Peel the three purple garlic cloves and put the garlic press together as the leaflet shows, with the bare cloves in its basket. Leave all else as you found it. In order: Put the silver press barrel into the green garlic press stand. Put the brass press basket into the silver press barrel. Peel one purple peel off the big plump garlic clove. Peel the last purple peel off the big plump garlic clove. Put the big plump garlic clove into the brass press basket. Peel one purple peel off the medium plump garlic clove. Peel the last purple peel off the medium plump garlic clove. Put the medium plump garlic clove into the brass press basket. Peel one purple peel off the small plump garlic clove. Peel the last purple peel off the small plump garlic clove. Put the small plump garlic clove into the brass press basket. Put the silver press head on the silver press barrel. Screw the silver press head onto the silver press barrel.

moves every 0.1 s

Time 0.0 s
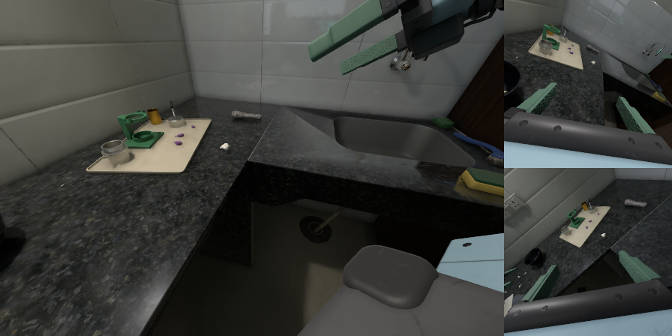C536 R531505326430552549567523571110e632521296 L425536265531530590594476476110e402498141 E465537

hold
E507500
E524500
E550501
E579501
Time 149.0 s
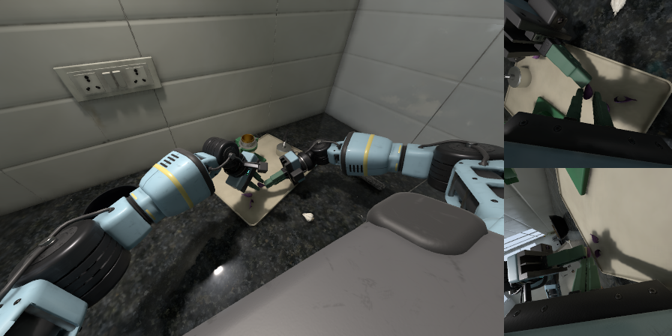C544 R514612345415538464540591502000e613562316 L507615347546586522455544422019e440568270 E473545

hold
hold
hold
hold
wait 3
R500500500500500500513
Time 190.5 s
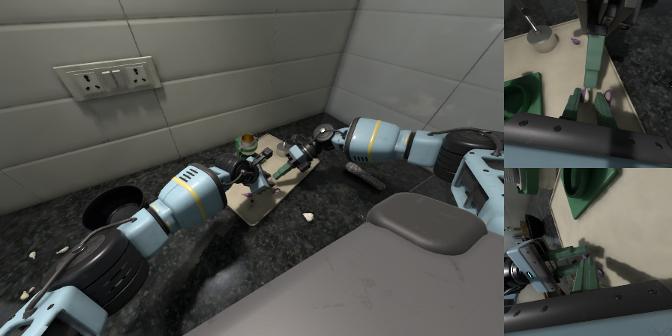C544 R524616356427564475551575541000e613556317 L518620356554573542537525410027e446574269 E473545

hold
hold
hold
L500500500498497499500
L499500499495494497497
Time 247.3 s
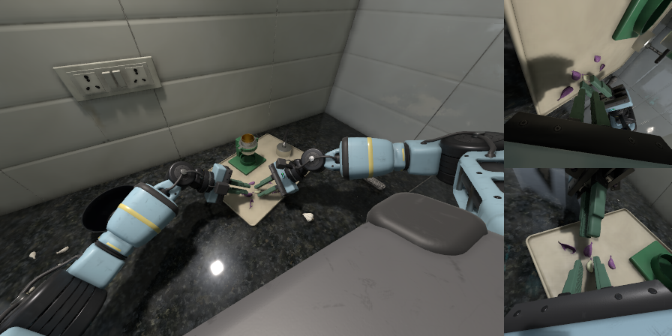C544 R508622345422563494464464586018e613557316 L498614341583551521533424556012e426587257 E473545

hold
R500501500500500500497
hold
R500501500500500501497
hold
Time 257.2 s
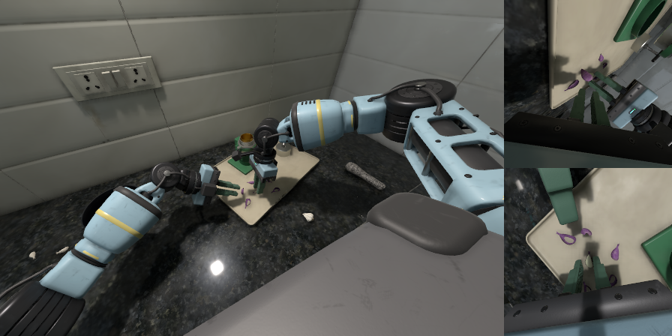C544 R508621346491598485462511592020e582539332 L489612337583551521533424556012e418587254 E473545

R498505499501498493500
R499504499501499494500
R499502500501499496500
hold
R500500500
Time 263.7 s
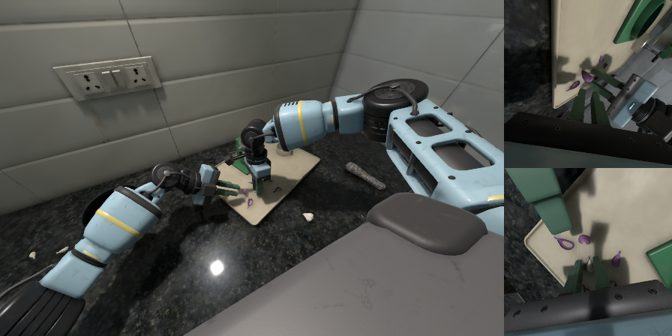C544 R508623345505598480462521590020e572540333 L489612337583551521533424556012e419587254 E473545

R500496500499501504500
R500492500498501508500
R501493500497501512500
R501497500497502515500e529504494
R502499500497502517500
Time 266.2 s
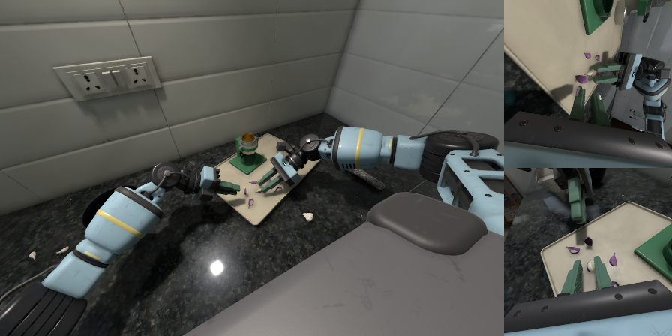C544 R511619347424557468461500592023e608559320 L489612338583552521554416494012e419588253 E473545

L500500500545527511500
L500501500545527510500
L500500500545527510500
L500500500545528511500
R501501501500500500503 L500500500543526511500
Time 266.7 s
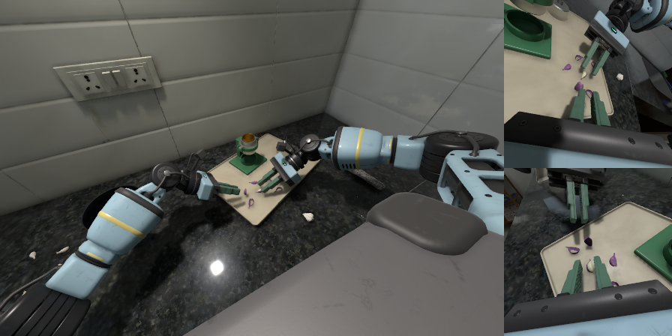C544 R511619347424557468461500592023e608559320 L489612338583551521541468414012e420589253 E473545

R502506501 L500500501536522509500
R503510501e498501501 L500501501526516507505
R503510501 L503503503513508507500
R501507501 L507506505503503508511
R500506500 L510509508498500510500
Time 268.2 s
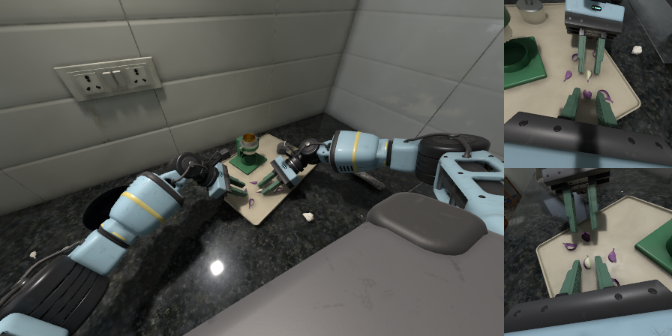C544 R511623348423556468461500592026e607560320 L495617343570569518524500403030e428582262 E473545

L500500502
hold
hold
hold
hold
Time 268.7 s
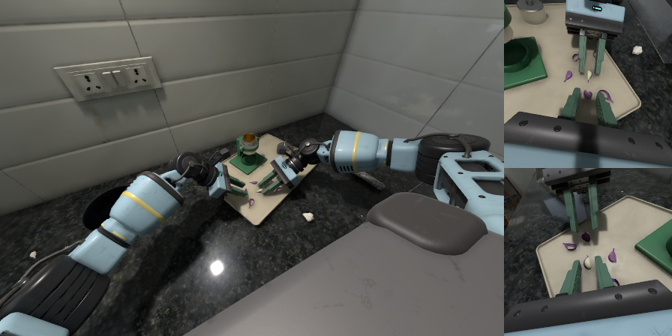C544 R511623348423556468461500592026e607560320 L495617343570569518524500403030e428581262 E473545

hold
hold
hold
hold
hold
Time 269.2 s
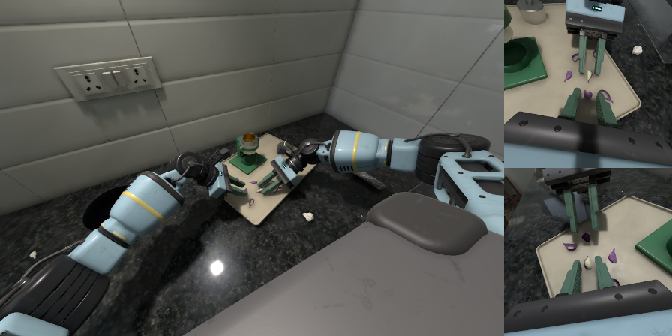C544 R511623348423556468461500592026e607560320 L495617343570569518524500403030e428581262 E473545

hold
hold
hold
hold
hold
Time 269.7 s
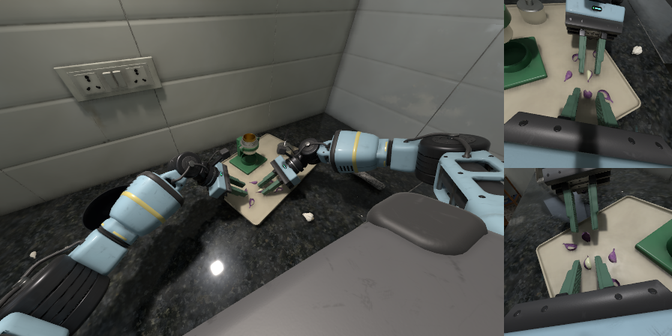C544 R511623348423556468461500592026e607560320 L495617343570569518524500403030e428581262 E473545

hold
hold
hold
hold
hold
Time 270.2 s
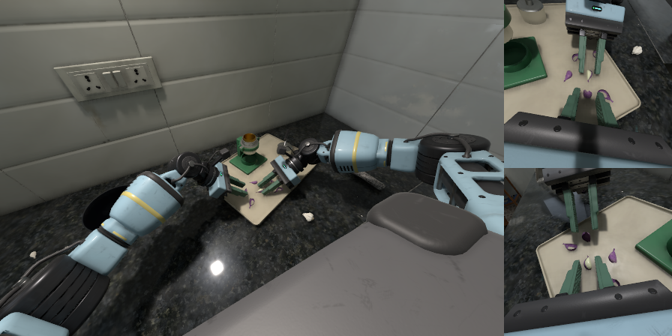C544 R511623348423556468461500592026e607560320 L495617343570569518524500403030e428581262 E473545

hold
hold
hold
hold
hold
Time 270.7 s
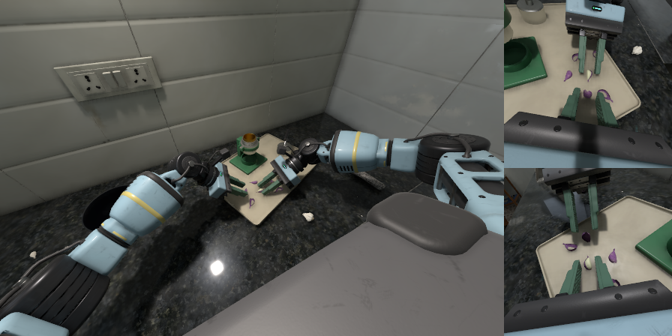C544 R511623348423556468461500592026e607560320 L495617343570569518524500403030e428581262 E473545

hold
hold
hold
hold
hold
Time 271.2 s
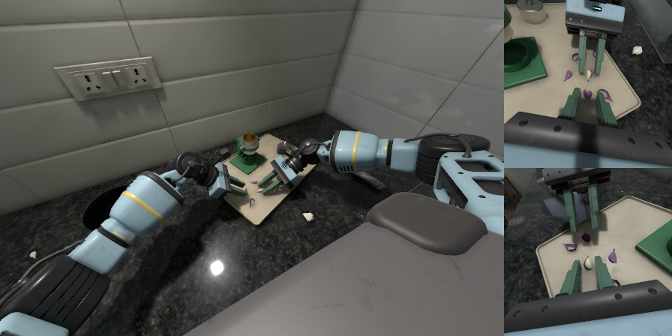C544 R511623348423556468461500592026e607560320 L495617343570569518524500403030e428581262 E473545

hold
hold
hold
hold
hold
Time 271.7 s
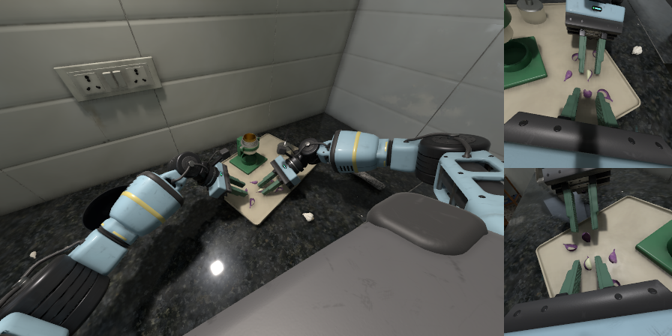C544 R511623348423556468461500592026e607560320 L495617343570569518524500403030e428581262 E473545

hold
hold
hold
hold
hold
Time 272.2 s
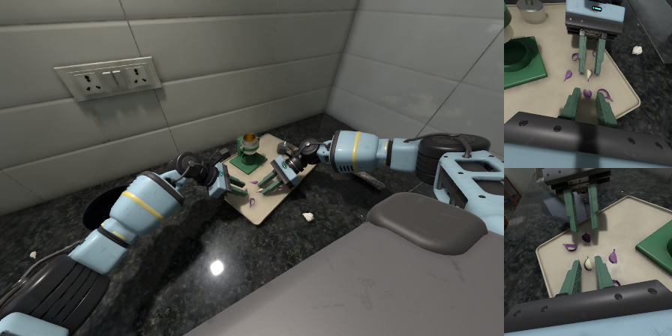C544 R511623348423556468461500592026e607560320 L495617343570569518524500403030e428581262 E473545

hold
hold
hold
hold
hold
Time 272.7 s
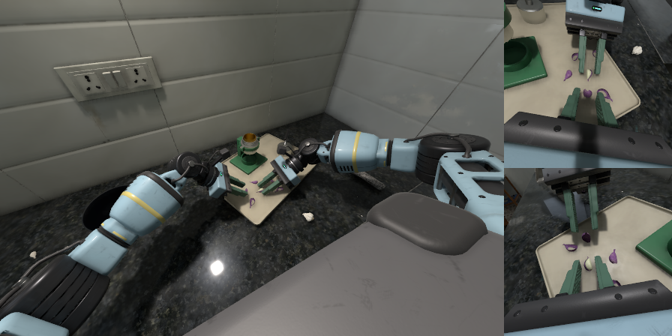C544 R511623348423556468461500592026e607560320 L495617343570569518524500403030e428581262 E473545

hold
hold
hold
hold
R501505500 L492494497
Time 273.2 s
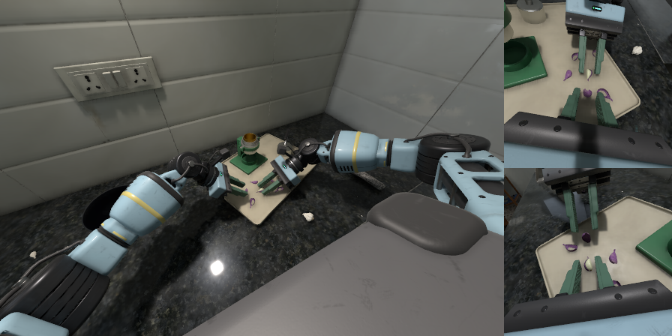C544 R511623348423556468461500592026e607560320 L494617343570569517524500403030e428581262 E473545

R500501500501500497500 L484487493500499501506
R497498498502499495500 L480485486500495500500
R494496497504499492500 L481486479500491500508
R493497497506499488500 L485490479499490500500e471510478
R494500498508499484497 L490493484499492499500
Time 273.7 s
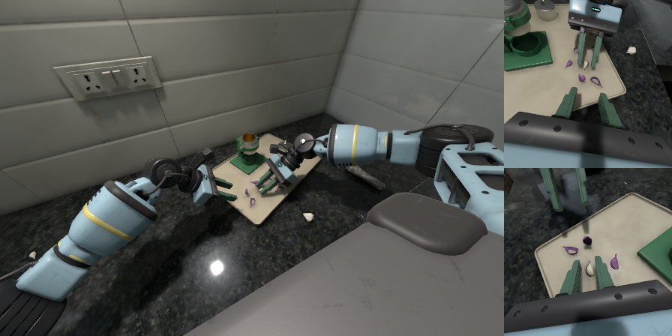C544 R509621346433569471460500592024e606556322 L485610334567570526537500407040e414583253 E473545

R495503498508499483497 L495498491500496499500
R495502499508499483500
R496502498508499482500e479479512
R496502498508498482500
R496501499508498482500
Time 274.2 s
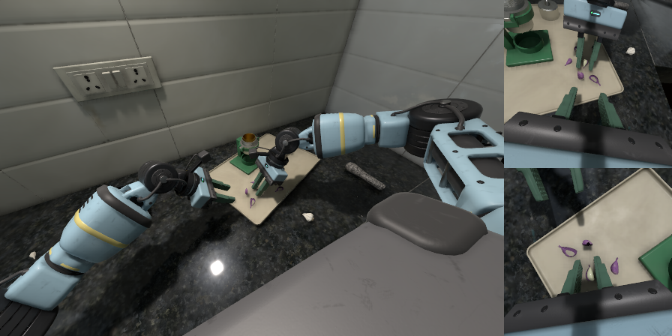C544 R507622345457588481458499591023e596546327 L484609332567569528539500408040e411585251 E473545

R497502499507499483495
R497502499506500486500
R498503499504499490500
R499502499502499495500
hold
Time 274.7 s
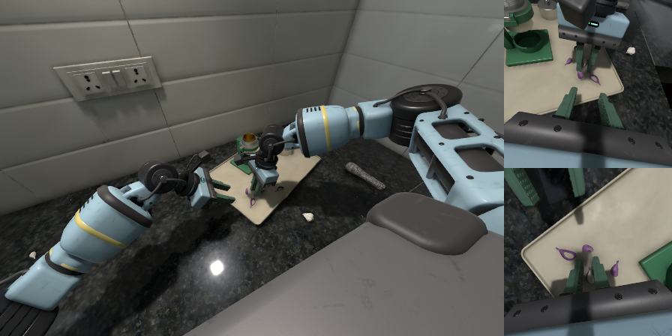C544 R505623345478597490456500590018e586541331 L484610332567569528538500408040e411585251 E473545

R500501500
hold
hold
hold
hold
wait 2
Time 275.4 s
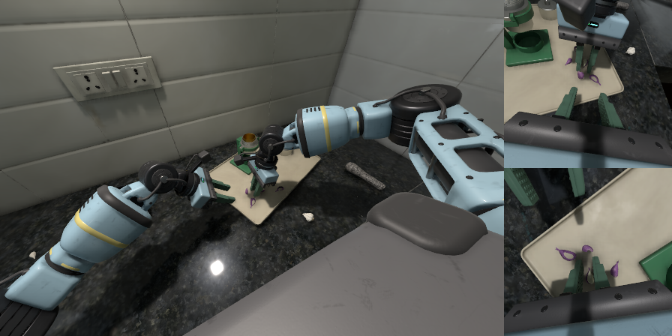C544 R505623345478597489456500590018e586541331 L484610332567569528538500408040e411585251 E473545

R502501501500500500497
R504501501
R504501501500500500497
hold
R500501500500500500497
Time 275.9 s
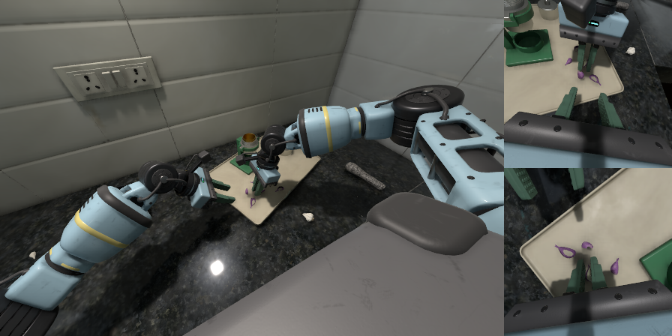C544 R506624345478597489456500590012e587541331 L484610332567569528538500408040e411585251 E473545

hold
R500501500500500500497
hold
hold
hold
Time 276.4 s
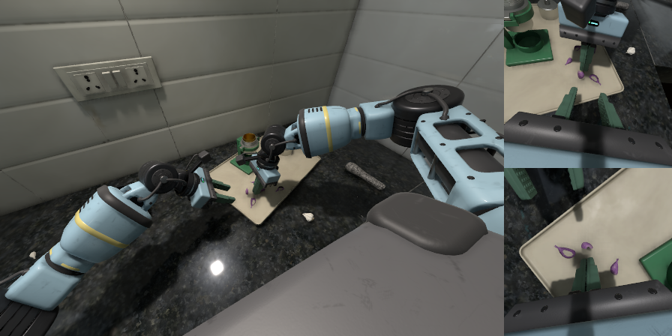C544 R506624346478597490456500590000e587541331 L484610332567569528538500408040e411585251 E473545

hold
hold
R499501500
R499502500
hold
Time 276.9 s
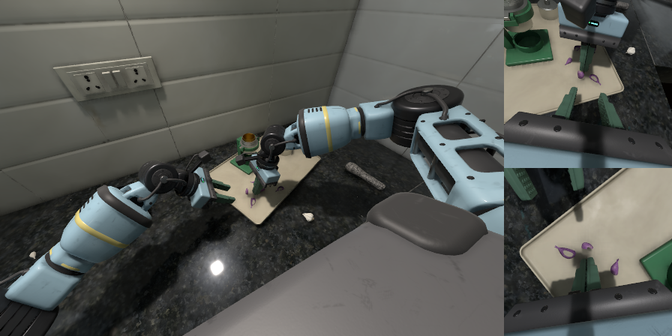C544 R506624345478597489456500590001e587541331 L484610332567569528538500408040e411585251 E473545

hold
hold
R503499493
R507497487
R509498485
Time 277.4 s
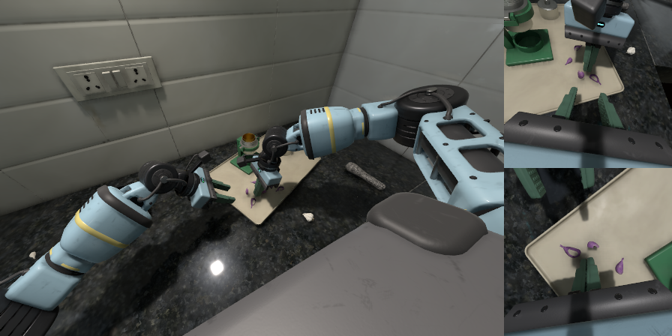C544 R508623342478597489456500590001e589541330 L484610332567569528538500408040e411585251 E473545

R508500486500500500515
R505501491e503496499
Re500496500
hold
hold
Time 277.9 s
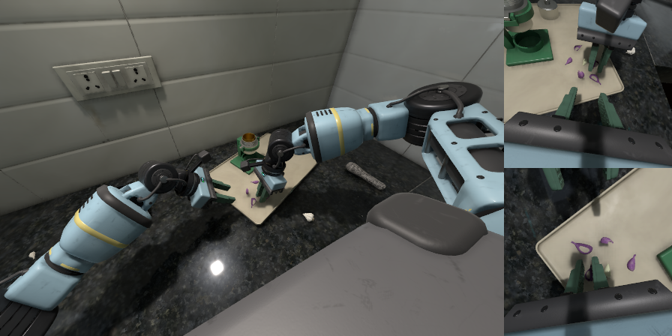C544 R510623339478597490456500590016e591540329 L484609332567569528538500408040e411584251 E473545

hold
hold
hold
hold
hold
hold
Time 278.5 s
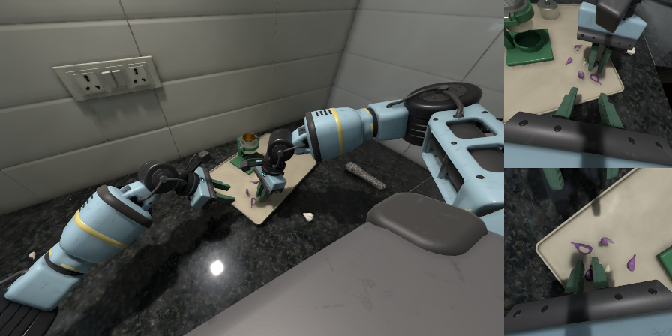C544 R510623339478597490456500590016e591540329 L484609332567569528538500408040e411585251 E473545

R500492503499500502500
R500485507498500504504
R501487512496500508500
R502493515494500513503
R503497517493500515500
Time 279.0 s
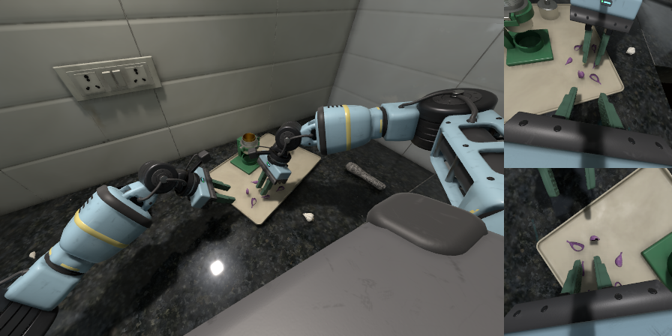C544 R511618344464592483456500590023e597541327 L484609332567569528538500408040e411585251 E473545

R502497517493500515500
R501497514494500512500
R501498510496500508500
R501499505498500504500
hold
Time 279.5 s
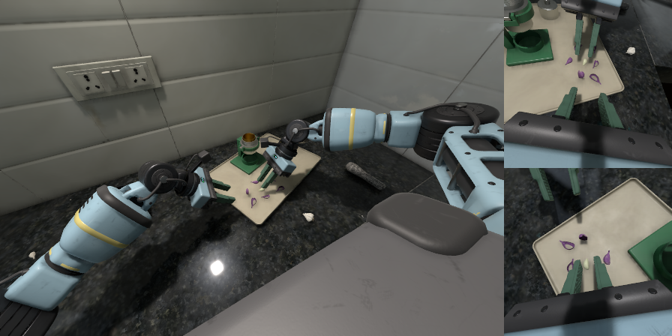C544 R511617349450583475456500590023e601547325 L484609332567569528538500408040e411585251 E473545

hold
hold
R499503498502502497500
R499507496503504494497
R499509495503504493500
R500510496503504493500
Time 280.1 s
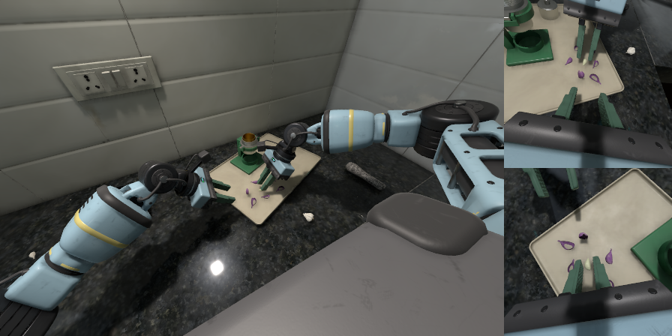C544 R511620348455587480460500592020e600545326 L484609332567569528538500408040e411585251 E473545

R499510498
R499509499
R500506500
hold
hold
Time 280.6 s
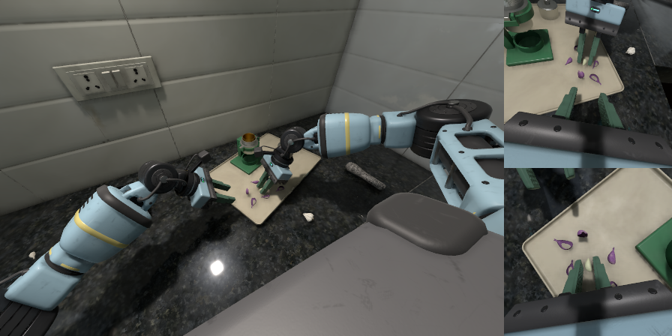C544 R511623348458589483462500593020e599546326 L484609332567569528538500408040e411585251 E473545

R500501499500500500497
R500501500
R500501500500500500497
hold
R499501500500500500497
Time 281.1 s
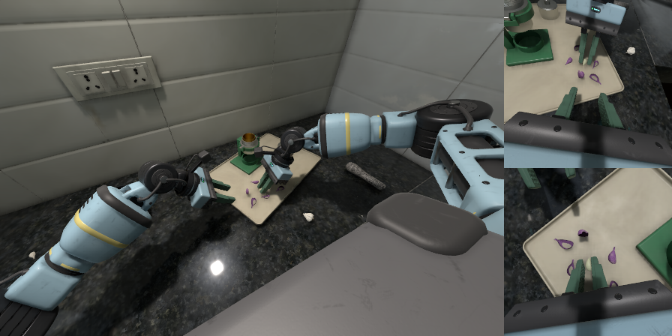C544 R511623347458589483462500592014e599546326 L484609332567569528538500408040e411585251 E473545

hold
R500501500500500500497
hold
hold
hold
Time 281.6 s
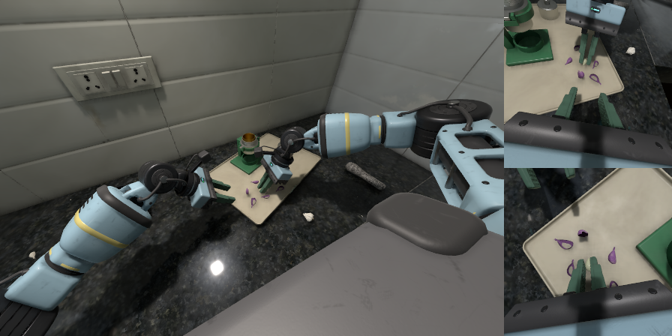C544 R511623348458589482462500592011e599546326 L484609332567569528538500408040e411585251 E473545

hold
hold
hold
hold
hold
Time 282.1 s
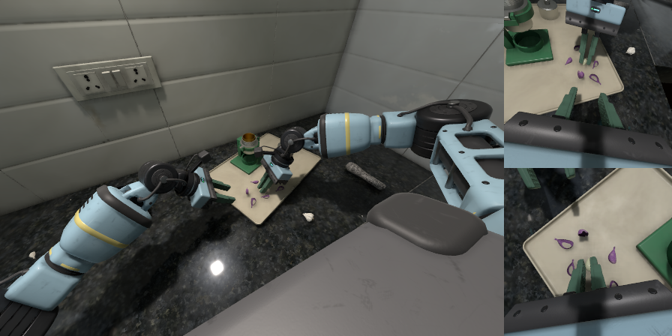C544 R511623348458589483462500593011e599546326 L484609332567569528538500408040e411585251 E473545

hold
hold
hold
hold
hold
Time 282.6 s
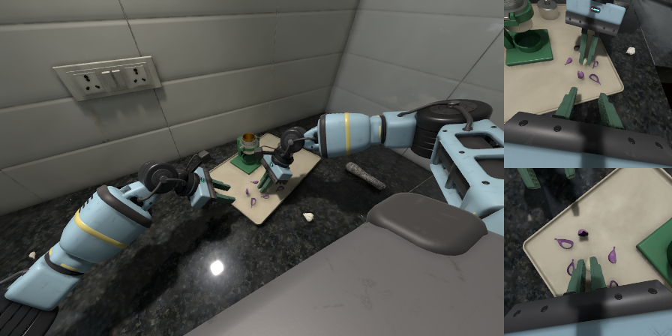C544 R511623348458589483462500592011e599546326 L484609332567569528538500408040e411585251 E473545

hold
hold
hold
hold
hold
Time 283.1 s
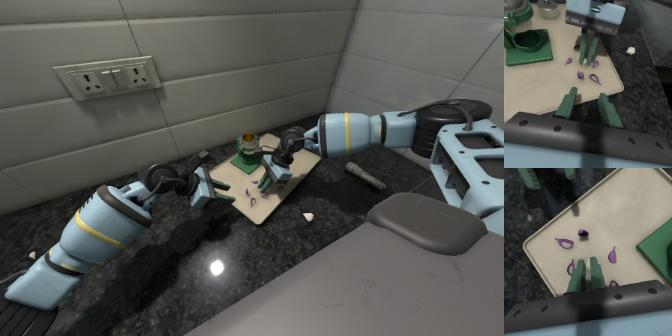C544 R511623347458589482462500592011e599546326 L484609332567569528538500408040e411585251 E473545

hold
hold
hold
hold
hold
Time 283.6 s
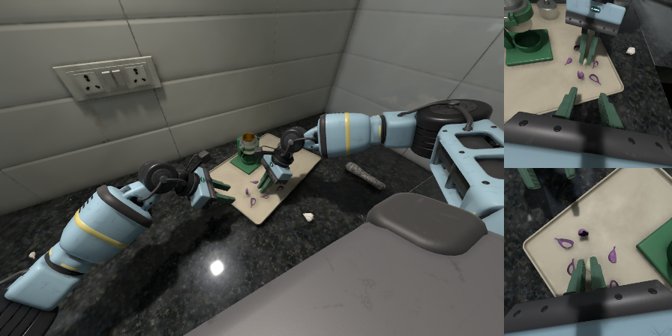C544 R511623347458589482462500592011e599546326 L484609332567569528538500408040e411585251 E473545

hold
hold
hold
hold
hold
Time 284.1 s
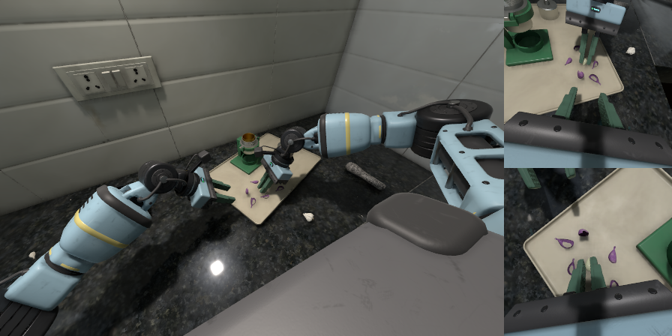C544 R511623347458589482462500592011e599546326 L484609332567569528538500408040e411585251 E473545

hold
hold
hold
hold
hold
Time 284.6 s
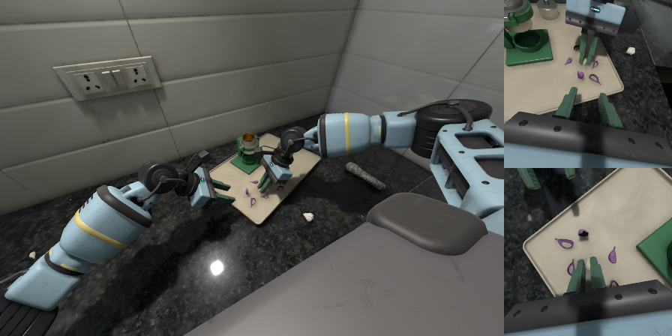C544 R511623348458589482462500592011e599546326 L484609332567569528538500408040e411585251 E473545

hold
R499490502500502500500e500492500
R499479503500505500500
R497473507501510501500
R497473509501515501500 L500501499
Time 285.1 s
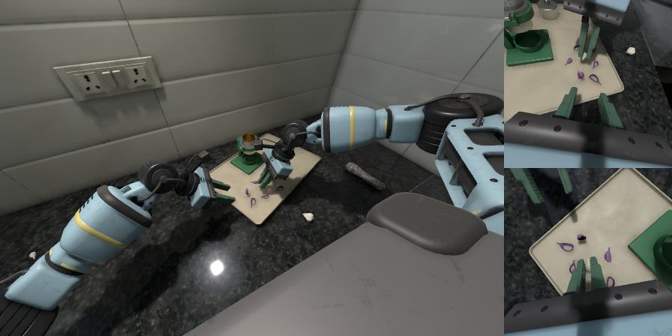C544 R510616349456589486469500595011e600542326 L484610332567569528538500408040e411585251 E473545

R496471512500518502500
R496472512500518502500
R496472512500518502500
R496472512500518502500
R496473513501519501500e501485498
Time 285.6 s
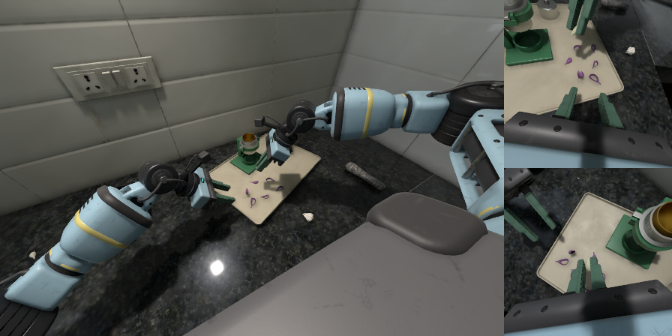C544 R509602355452588501500499600011e604536324 L484610332567569528538500408040e411585251 E473545

R496474514501518501500e499486499
R496477515500518502500e497488500
R495480517500518502500
R495485519501517501500
R494489520501516501500
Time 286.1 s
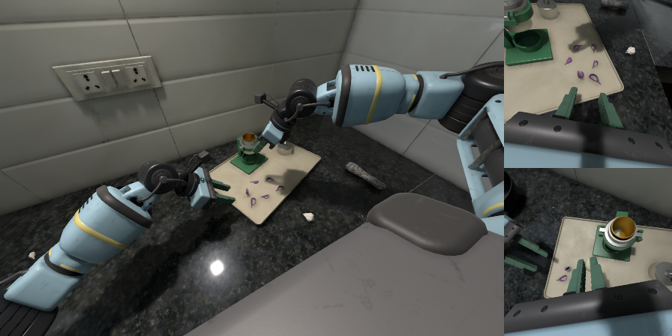C544 R506588364453586520536498593011e602529324 L484609332567569528538500408040e411585251 E473545

R496494516500512501500
R497498511500508501500
R497500511500507501500
R496500513500508501500
R494500520501512501500
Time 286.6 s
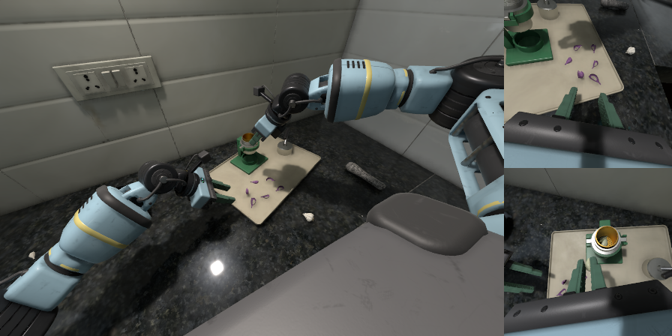C544 R504587372456585528553499585011e597528325 L484609332567569528538500408040e411585251 E473545

R493500526501516501500
R492500529500517501500e479495507
R492500529500517501500e476493507
R494500524501515501500
R496500518501511501500
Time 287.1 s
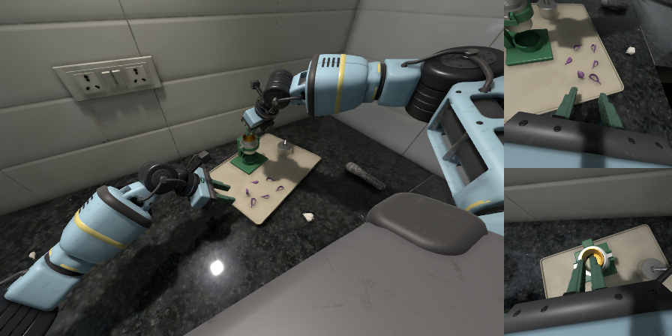C544 R500587386465584541576500565011e586526329 L484610332567569528538500408040e411585251 E473545

R498499510501506501500
hold
hold
R501504500
R501507500
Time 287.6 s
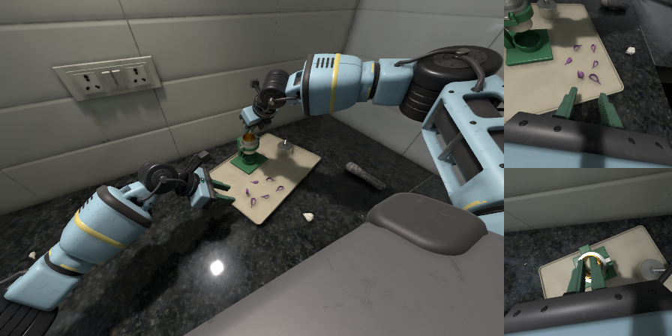C544 R499587388466584544579500561011e584526330 L484609332567569528538500408040e411585251 E473545

R501509500
R501507500499500500511
R501505500
R500502500500500500500
hold
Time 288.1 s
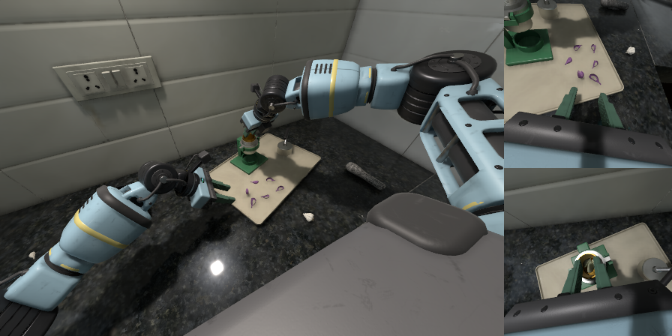C544 R500590388467584543579500561022e584528330 L484609332567569528538500408040e411585251 E473545

R500500500
hold
hold
hold
hold
